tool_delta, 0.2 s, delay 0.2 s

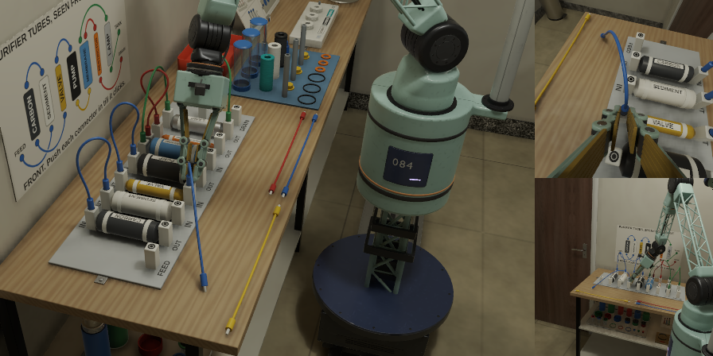R -140 982 1355, -10 85 -51, -99 -2 16, 13. Base. Camera 1075, 3 59 81, 100 -5 0

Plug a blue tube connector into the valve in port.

R501500499500497500487 B500500500
